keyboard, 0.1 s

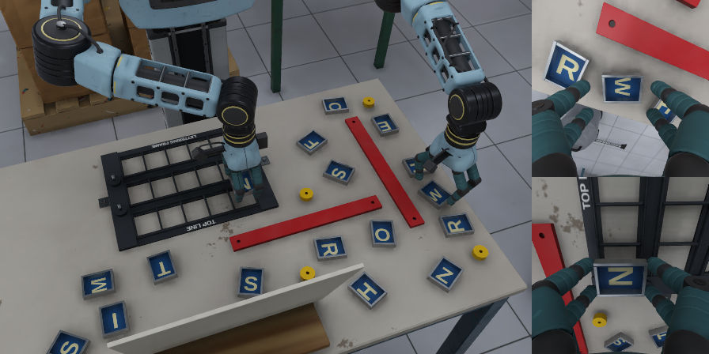R -49 843 666, 0 100 1, -32 -1 95, 55, tips 19 -35 131, 19 36 131, -19 36 131, -19 -35 131. L 359 848 666, 0 100 0, -64 0 77, 65, tips 19 41 131, 19 -41 131, -19 -41 131, -19 41 131. Base. Camera 900, 0 78 63, 100 0 0

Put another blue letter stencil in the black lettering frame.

R> x15 thumb 0 2 0 index 0 -3 0 middle 0 -3 0 ring 0 3 0
